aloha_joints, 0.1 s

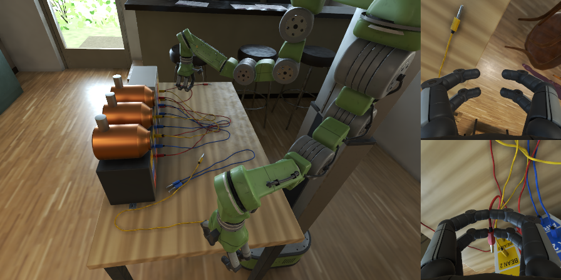R joints 29 -4 65 52 122 145 34, 479 -418 115, 2 -1 -100, 51 86 0, 0, tips 18 -7 130, 18 4 130, -18 11 129, -18 -11 129. L joints 31 -19 71 62 119 149 27, 420 400 99, 0 0 -100, -49 87 0, 34, tips 18 25 131, 18 -25 131, -18 -25 130, -18 25 131. Torso joints 713. Base. Camera 519 620 672, -14 -74 -66, -99 13 6
[0.539, -0.330, 1.230, 1.076, 2.072, 2.607, 0.471, 0.27, 0.018, 0.025, 0.131, 0.018, -0.025, 0.131, -0.018, -0.025, 0.130, -0.018, 0.025, 0.131, 0.506, -0.070, 1.139, 0.900, 2.128, 2.533, 0.593, 0.00, 0.018, -0.007, 0.130, 0.018, 0.004, 0.130, -0.018, 0.011, 0.129, -0.018, -0.011, 0.129, 0.713, 0.000, 0.000, 0.000]

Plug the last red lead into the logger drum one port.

[0.539, -0.329, 1.232, 1.075, 2.071, 2.608, 0.470, 0.26, 0.018, 0.024, 0.131, 0.018, -0.026, 0.131, -0.018, -0.025, 0.130, -0.018, 0.024, 0.131, 0.451, -0.051, 1.186, 0.830, 2.139, 2.526, 0.376, 0.00, 0.018, 0.013, 0.114, 0.018, -0.025, 0.102, -0.018, -0.018, 0.105, -0.018, 0.018, 0.105, 0.713, 0.000, 0.000, 0.000]
